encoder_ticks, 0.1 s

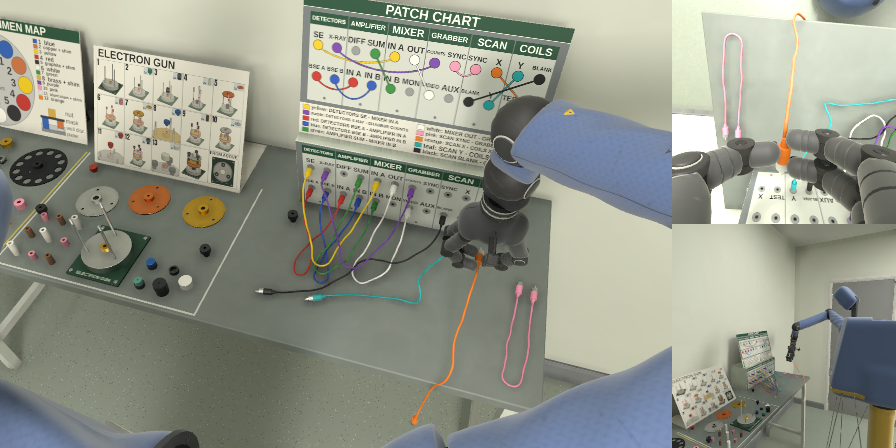R joints 126 57 -133 121 -65 3 58, 679 -385 1044, 16 1 -99, -2 100 0, 5, tips 0 -15 158, 15 11 159, -15 14 161. Torso joints 753. Base. Camera 24 -310 1843, 63 19 -75, 29 -96 0
3487,2692,532,3424,1303,2077,2709,5,0,-15,158,15,11,159,-15,14,161,753,0,0,2048

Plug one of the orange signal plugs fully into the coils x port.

3443,2674,523,3356,1342,2064,2663,0,0,-10,156,15,9,158,-15,10,158,752,0,0,2048
